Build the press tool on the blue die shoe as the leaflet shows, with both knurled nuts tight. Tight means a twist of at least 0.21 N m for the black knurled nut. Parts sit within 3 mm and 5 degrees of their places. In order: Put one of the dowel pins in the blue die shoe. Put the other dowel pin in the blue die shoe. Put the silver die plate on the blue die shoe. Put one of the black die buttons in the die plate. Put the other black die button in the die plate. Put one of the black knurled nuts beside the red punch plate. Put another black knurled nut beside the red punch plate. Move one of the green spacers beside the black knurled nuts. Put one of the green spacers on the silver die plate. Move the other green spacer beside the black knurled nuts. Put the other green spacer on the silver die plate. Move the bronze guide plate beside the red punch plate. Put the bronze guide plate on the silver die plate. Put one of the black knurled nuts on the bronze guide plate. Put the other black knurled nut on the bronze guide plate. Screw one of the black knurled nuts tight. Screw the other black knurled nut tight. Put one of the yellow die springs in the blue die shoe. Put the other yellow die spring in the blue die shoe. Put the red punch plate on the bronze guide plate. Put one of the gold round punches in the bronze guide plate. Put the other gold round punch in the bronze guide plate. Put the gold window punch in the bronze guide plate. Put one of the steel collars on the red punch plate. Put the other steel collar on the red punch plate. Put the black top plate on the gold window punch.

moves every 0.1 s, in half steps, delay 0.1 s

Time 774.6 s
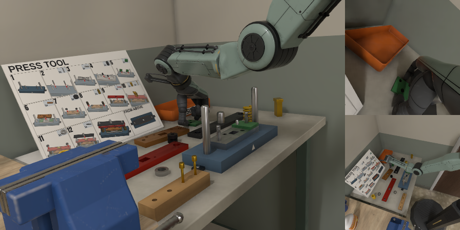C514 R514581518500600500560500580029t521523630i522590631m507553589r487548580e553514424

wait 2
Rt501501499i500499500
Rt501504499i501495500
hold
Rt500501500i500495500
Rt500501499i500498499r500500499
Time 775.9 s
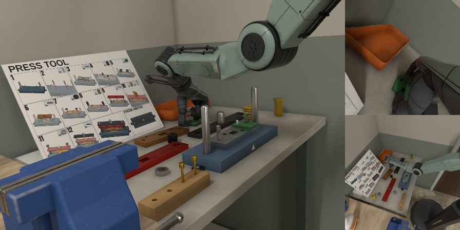C514 R514582518500600500560500580024t522526629i523585630m508553585r487549575e553514424

Ri501490497m500500496r500501497
hold
R500502500m500500496r500501497
R500496500
R500488500t501511497m500501497r500501497
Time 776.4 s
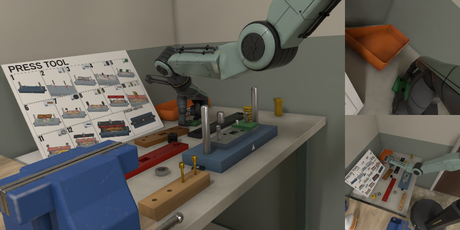C514 R514581518500600500560500580023t522526629i523585630m508553578r487550570e553515424

R500480500
R499474498
R497462488r500501499
R490454476
R479464444
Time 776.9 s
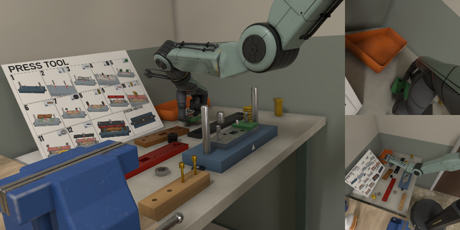C514 R514576517500600500560500580024t522526629i523585630m508554576r487551568e553516423

R468480416
R463488400
R463488400
R463490400
R464492402497502499500
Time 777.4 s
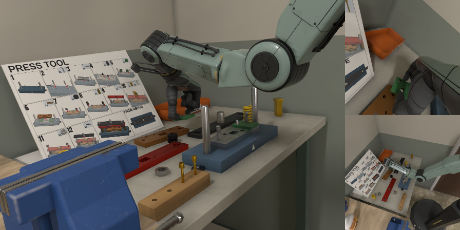C514 R506569495500600501560499580024t522527629i523585630m508554576r487551567e553524409

R465492410
R470494422
R480508446
R489520472
R496518491
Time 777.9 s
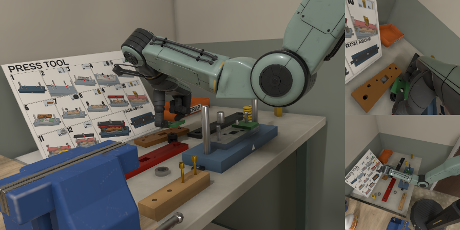C514 R498568473500600501560499580024t522527629i523585630m508554576r487551567e553528398

R498508496
hold
hold
hold
hold
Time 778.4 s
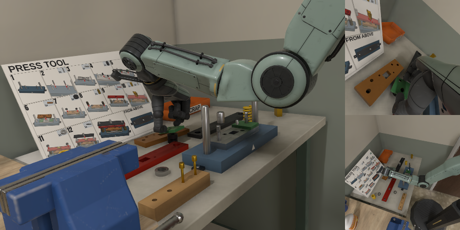C514 R497571471500600500560500580024t522527629i523585630m508554576r487551567e553528398

R503506501500498500500
R503512503500496500500
R503512503
R503508501
hold
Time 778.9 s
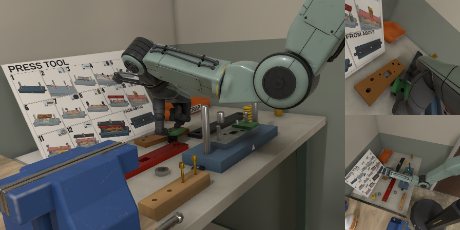C514 R498573472500600500559500581024t522527629i523585630m508554576r487551567e554529397

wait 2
R500502500t500509497i501492498
Rt500503499i500497499
Rt500499500i500501500
hold
Rt500499500
Rt500498500i500502500
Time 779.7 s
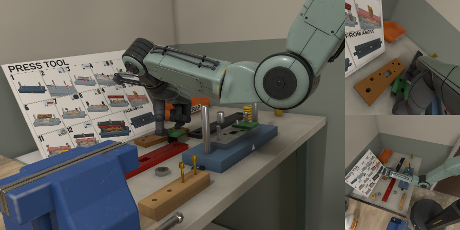C514 R498574472500600500559500581025t522526629i523586630m508554576r487551567e554529397

Rt500496500i500503500
Rt499494504i499506504m500499503r500499503
Rt499496504m500500507r500497507
Ri499503503m500500507r500497508
R500498500t499500501m500500507r500498507
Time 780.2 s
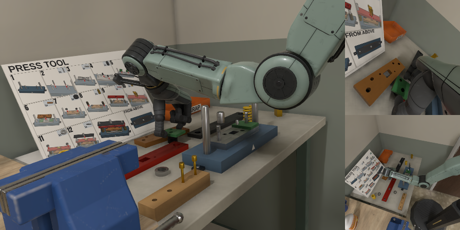C514 R498574472500600500559500581034t521520633i522593634m508553581r487549572e554529397

R500486500m500499506r500500505
R500470500m500499505r500500504
R500466500m500500503
R500472500
R500486500m500500501
